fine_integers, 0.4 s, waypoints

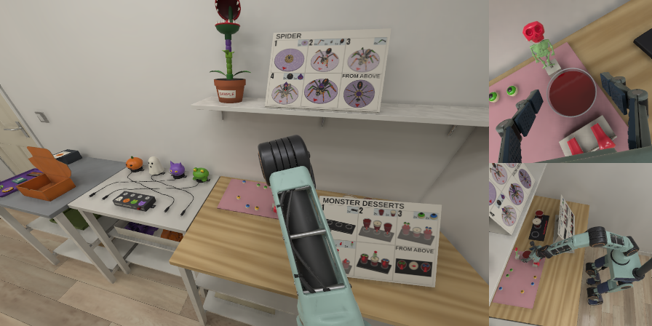R 733 -24 82, 60 -29 -75, -44 -90 0, 100. Base. Head 5 31. Camera 10 143 697, 85 7 -52, 9 -100 0
73283,-2410,8188,27225,-6252,10348,9987,0,0,0,858,5425

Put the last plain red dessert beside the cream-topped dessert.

73295,-2425,8271,27218,-6246,10369,6785,5,-13,4,854,5407
